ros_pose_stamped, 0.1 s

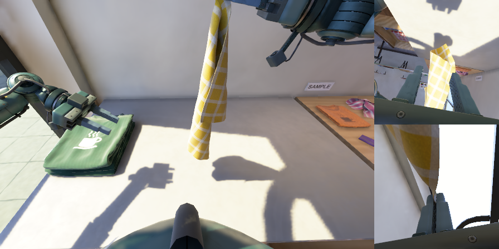R 463 -70 1348, 22 96 16, -97 23 0, 2. L 439 232 1051, -7 -83 -55, 100 -7 -1, 43. Base. Head 0 41. Camera 113 0 1339, 75 0 -66, 0 -100 0
right_pose: {position: {x: 0.4633, y: -0.0699, z: 1.3480}, orientation: {x: -0.403, y: 0.510, z: 0.473, w: 0.595}}
right_gripper: {position: 0.0024}
left_pose: {position: {x: 0.4391, y: 0.2324, z: 1.0514}, orientation: {x: 0.642, y: 0.601, z: -0.352, w: 0.320}}
left_gripper: {position: 0.0429}
base: {forward: 0.0000, left: 0.0000, turn_left: 0.000}
head: {pan: -0.001, tilt: 0.722}

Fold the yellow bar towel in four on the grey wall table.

right_pose: {position: {x: 0.4561, y: -0.0650, z: 1.3477}, orientation: {x: -0.432, y: 0.485, z: 0.508, w: 0.566}}
right_gripper: {position: 0.0031}
left_pose: {position: {x: 0.4452, y: 0.2276, z: 1.0526}, orientation: {x: 0.641, y: 0.580, z: -0.377, w: 0.334}}
left_gripper: {position: 0.0446}
base: {forward: -0.0003, left: 0.0000, turn_left: 0.000}
head: {pan: -0.001, tilt: 0.723}
